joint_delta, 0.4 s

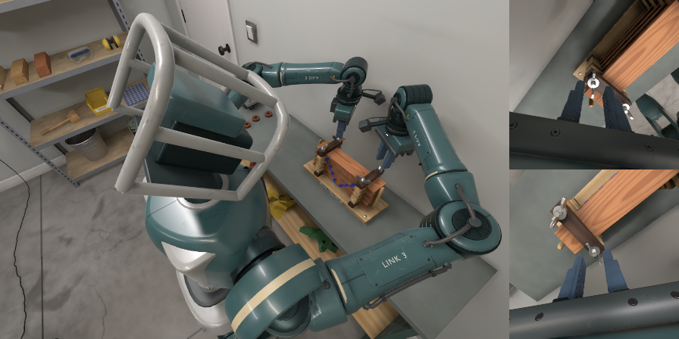R joints 98 18 -84 73 -85 101 -98, 528 -74 194, -1 0 -100, 43 90 -1, 26. L joints 101 22 -89 75 -81 98 -6, 528 94 194, -1 0 -100, -87 -49 0, 27. Torso joints 409. Base. Camera 6 -294 750, 27 59 -76, 84 -53 -11

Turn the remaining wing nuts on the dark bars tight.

R492506498509494488515500 L500499500499500500500500 B500500500
